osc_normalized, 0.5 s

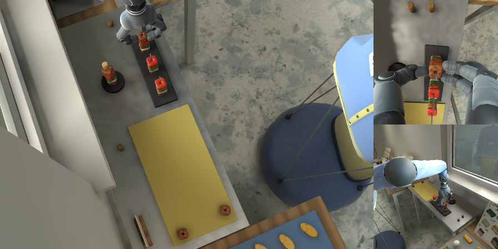R 761 -352 106, 0 -1 -100, -97 -24 0, 24, tips 0 -24 159, 15 22 160, -15 22 160. Base. Camera 717 325 1342, -4 -28 -96, -99 15 0

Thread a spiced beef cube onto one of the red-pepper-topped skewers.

[0.000, 0.000, 0.000, 0.000, 0.000, 0.000, 0.68, 0.000, -0.032, 0.012, 0.000, 0.030, 0.009, 0.000, 0.024, 0.008, 0.000, 0.000, 0.000]
